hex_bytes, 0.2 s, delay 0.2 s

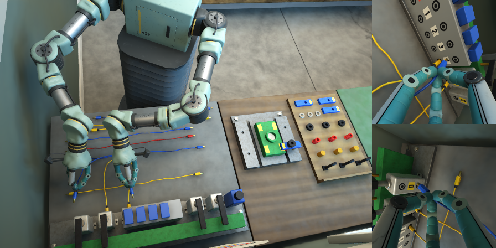R -264 1028 218, -7 74 -67, 13 67 73, 1, tips 0 -10 145, 8 0 149, -8 0 149. L -73 1028 231, 23 63 -74, 21 -78 -59, 4, tips 0 15 144, 6 1 149, -9 1 149. Base. Camera 1134, 12 90 43, 99 -13 0

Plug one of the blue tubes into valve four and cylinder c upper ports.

7ED7EE81A8397B0787FF68008008008008008008008008007E48078337B67CA839F8B800800800800800800800800800800800800
